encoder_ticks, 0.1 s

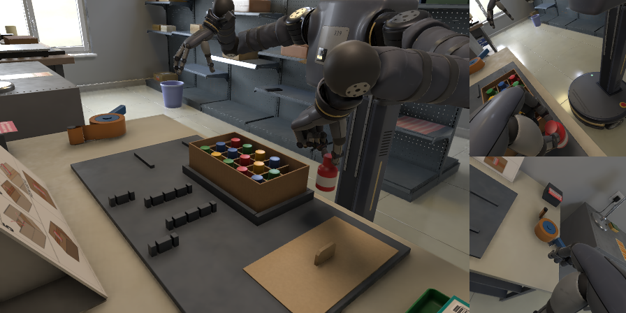R joints 56 58 -38 130 57 -98 54, 472 -246 191, 0 0 -100, 100 0 0, 96, tips 15 -12 123, 21 106 124, 4 106 125, -13 107 122, -28 104 102. L joints 62 70 -56 83 121 -105 -67, 417 396 135, -32 1 -95, 2 100 0, 9, tips 15 -29 124, 16 -62 125, 6 -44 69, -9 -40 62, -21 -40 56. Torso joints 632. Base. Camera 824 847 386, -38 -83 -41, -91 41 3
2680,2711,1621,3532,2700,931,2657,96,15,-12,123,21,106,124,4,106,125,-13,107,122,-28,104,102,2756,2846,1415,2991,3420,859,1282,9,15,-29,124,16,-62,125,6,-44,69,-9,-40,62,-21,-40,56,632,0,0,2048

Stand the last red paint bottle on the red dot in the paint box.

2679,2711,1621,3531,2700,933,2655,96,15,-12,123,21,106,124,4,106,125,-13,107,122,-28,104,102,2817,2784,1430,2984,3418,791,1326,0,16,-41,121,17,-52,122,6,-44,67,-10,-40,60,-21,-40,54,632,0,0,2048
